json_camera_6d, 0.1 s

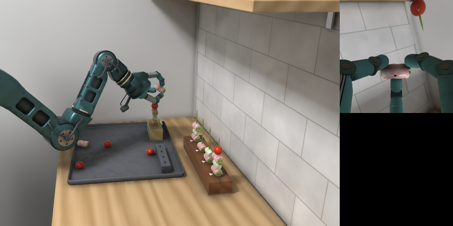R -42 -83 1295, 59 9 80, -36 -86 36, 29, tips 0 -22 151, 20 11 152, -21 12 152. Base. Camera 587, 1 -94 -35
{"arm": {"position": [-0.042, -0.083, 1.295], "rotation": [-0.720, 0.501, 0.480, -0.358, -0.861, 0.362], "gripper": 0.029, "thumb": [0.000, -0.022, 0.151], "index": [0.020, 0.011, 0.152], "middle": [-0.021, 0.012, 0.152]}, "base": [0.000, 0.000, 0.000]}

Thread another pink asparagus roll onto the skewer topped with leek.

{"arm": {"position": [-0.019, -0.078, 1.281], "rotation": [-0.658, 0.240, 0.714, -0.207, -0.969, 0.134], "gripper": 0.014, "thumb": [0.000, -0.022, 0.152], "index": [0.017, 0.011, 0.151], "middle": [-0.016, 0.010, 0.150]}, "base": [0.000, 0.000, 0.000]}
